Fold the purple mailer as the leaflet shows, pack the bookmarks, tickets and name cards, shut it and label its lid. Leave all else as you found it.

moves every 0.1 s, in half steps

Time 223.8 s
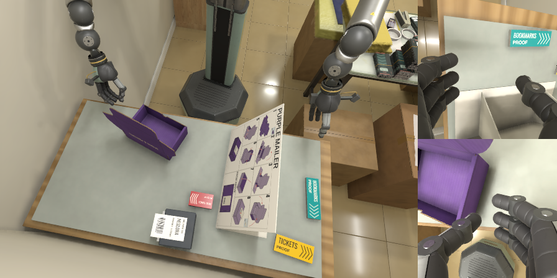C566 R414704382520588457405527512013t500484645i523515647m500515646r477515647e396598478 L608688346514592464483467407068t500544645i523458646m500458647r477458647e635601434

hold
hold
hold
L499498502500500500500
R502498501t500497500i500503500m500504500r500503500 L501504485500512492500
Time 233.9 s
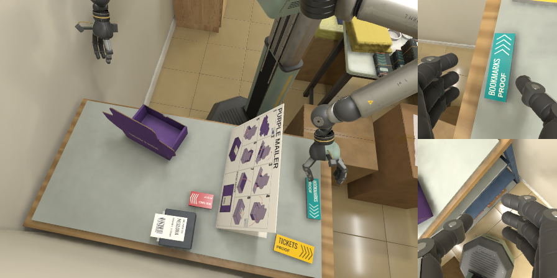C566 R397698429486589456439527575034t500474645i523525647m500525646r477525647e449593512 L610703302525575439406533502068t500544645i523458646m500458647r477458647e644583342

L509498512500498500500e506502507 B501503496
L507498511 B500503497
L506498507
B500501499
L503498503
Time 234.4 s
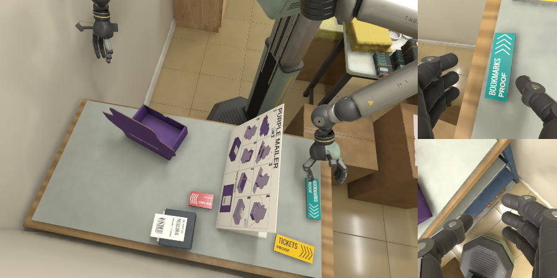C566 R397698430485589456440527575034t500474645i523525647m500525646r477525647e449593513 L610703302525575439406533502068t500544645i523458646m500458647r477458647e644583341

hold
hold
L501498504
hold
hold
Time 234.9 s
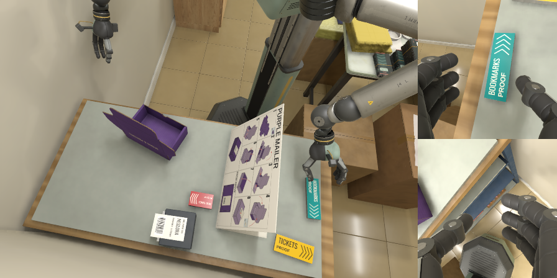C566 R397698430485589456440527575034t500474645i523525647m500525646r477525647e449593512 L610703302525575439406533502068t500544645i523458646m500458647r477458647e644583340

L504512491516500506500e503496505
L505524478532500513500e503496505
L510526475541500515500
L510526475541500517500
L511532470548498519500e487506482
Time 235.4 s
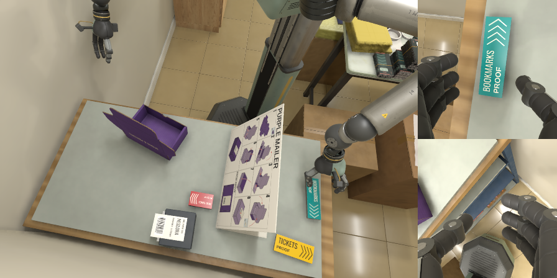C566 R397698430485589456440527575034t500474645i523525647m500525646r477525647e449593512 L612710296515593466402519510068t500544645i523458646m500458647r477458647e644581341

L512542464557498521500e474524463
L509544463560500524500
L504528474539500517500
L500508492514500507500
hold
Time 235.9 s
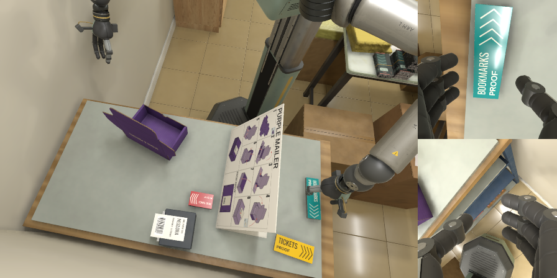C566 R397698429485589456440527575034t500474645i523525647m500525646r477525647e449593512 L613718290502600500401502512068t500544645i523458646m500458647r477458647e637587332

L502494508500500500500
hold
L500504502t500499500i500501500m500501500r500501500
L499540502t500498500
L498574507t500494500i500503500m500503500r500503500e472540470
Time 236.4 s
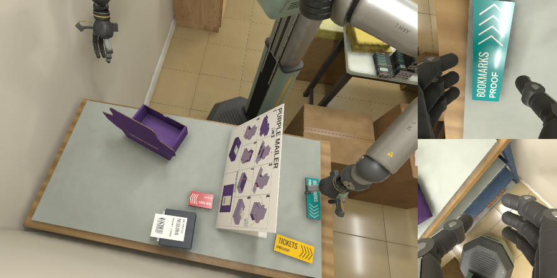C566 R397698430485589456440527575034t500474645i523525647m500525646r477525647e449593512 L613723291502600500401502513067t500543645i523459646m500459647r477458647e635589330

L499572504t500498500e470540470
L501550504t500495500i500505500m500505500r500505500e468520471
L503522503t500495500i500505500m500505500r500505500
L503504505i500505500m500505500r500505500
L503500503t500495500i500505500m500505500r500501500
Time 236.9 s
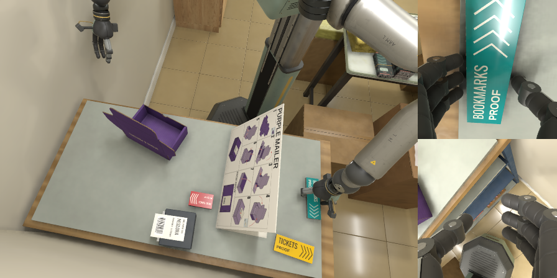C566 R397698430485589456440527575034t500474645i523525647m500525646r477525647e449593513 L613733291502600500401502513057t500538645i523464646m500464647r477463647e629594324

Lt500495500i500505500m500505500
Lt500495500i500505500m500501500
L500500502t500495500i500505500
Lt500495500i500505500
Lt500495500i500505500m500501500
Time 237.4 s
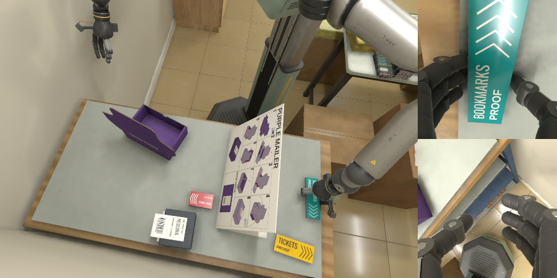C566 R397698430485589456440527575034t500474645i523525647m500525646r477525647e449593512 L612733291502600500401502513055t500536645i523471647m500464647r477462647e629594324

Lt500498500i500499500m500501500
Lt500495499i500501500m500503500r500503500
Lt500493498i500502499m500504499
Lt500494499
hold
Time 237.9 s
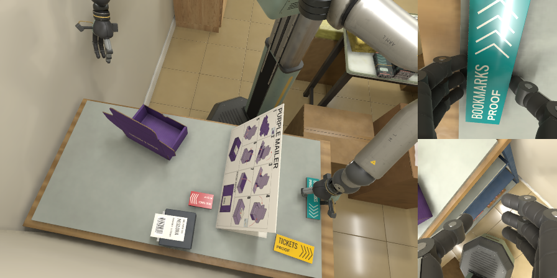C566 R397698430485589456440527575034t500474645i523525647m500525646r477525647e449593512 L613733291502600500401502513052t500534645i523470646m500464646r477463647e629594324

Lt500495500i500504500r500503500
Lt500493499i500505500m500504500r500504500
hold
Lt500491498i500507499m500504500r500506499
L500498502t500490498i500508499m500504500r500507499
L502494501
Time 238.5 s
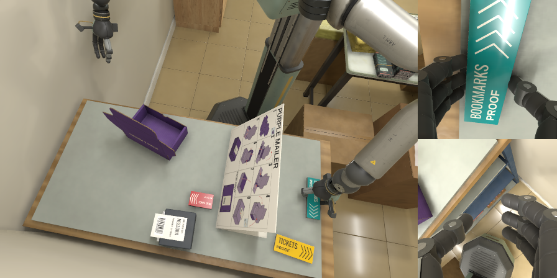C566 R397698430485589456440527575034t500474645i523525647m500525646r477525647e449593512 L613733291502600499401502513047t500532645i523470647m500468647r477464647e629594324

L502492501t500489498i500509498m500504499r500508499
Lt500488498i500511498m500506499r500506499
L501474504t500487497i500512497
L499444504
L497412503500494498500
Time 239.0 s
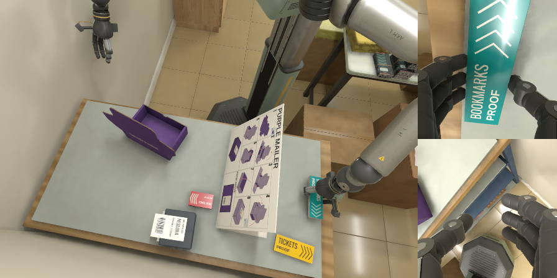C566 R397698430485589456440527575034t500474645i523525647m500525646r477525647e449593513 L612724291502600500401502512046t500532645i523471647m500469646r477468646e632590327

L493390504499488494500e537452540
L472380503496480491500e529458536
L445378503495474487500e511466518
L425382504496470484500e490480494
L413386505496470484500e471486474
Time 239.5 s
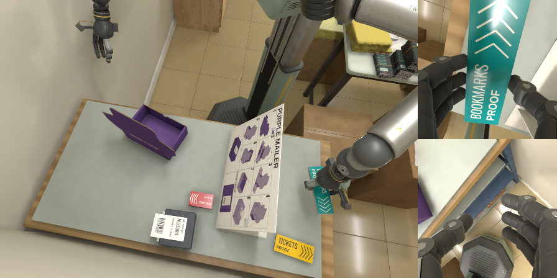C566 R397698430485589456440527575034t500474645i523525647m500525646r477525647e449593513 L602696292512599497401511493046t500532645i523471647m500469646r477468646e638580334

L411388507501472504500e476460487
L416388510510476533500e505456519
L418380512514480550500
L415378515515480554500
L409386516516480556500
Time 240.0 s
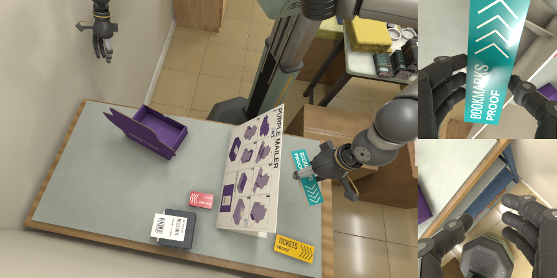C566 R397697430485589456440527575034t500474645i523525647m500525646r477525647e449593513 L575661294480598506407482468046t500532645i523471647m500469646r477468646e641573340

L403402518516482556500
L402424520516482556500e530556521
L405448523517482553500e529572518
L409480533515482537500
L409508541516484515500
